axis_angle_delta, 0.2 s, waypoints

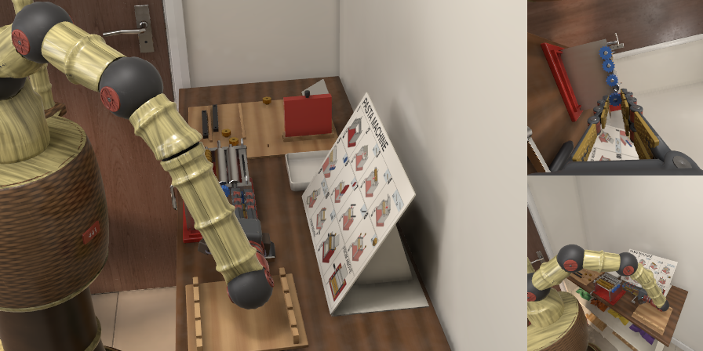R 537 96 110, -48 88 1, 15 8 99, 23. Base. Camera 1177 -1131 1026, -37 77 -52, 91 40 -5

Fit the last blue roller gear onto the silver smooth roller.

position: -0.6 0.1 0.0; gripper: 1.3
base: 0.0 0.0 0.0
